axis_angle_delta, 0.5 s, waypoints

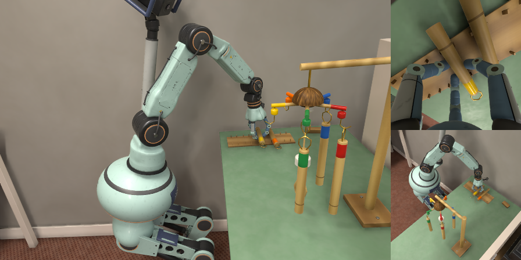R 431 205 30, 12 0 -99, 49 -87 6, 26, tips 0 -21 145, 20 13 146, -17 8 144. Base. Camera 213 -1007 641, -6 91 -42, 100 2 -9

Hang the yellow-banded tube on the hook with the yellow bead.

position: 0.0 0.0 4.3; rotation: 0.07 -0.97 -0.23 0.1; gripper: 1.2; thumb: 0.0 0.1 0.0; index: -0.4 -0.4 -0.2; middle: 0.3 0.2 0.0
base: 0.0 0.0 0.0
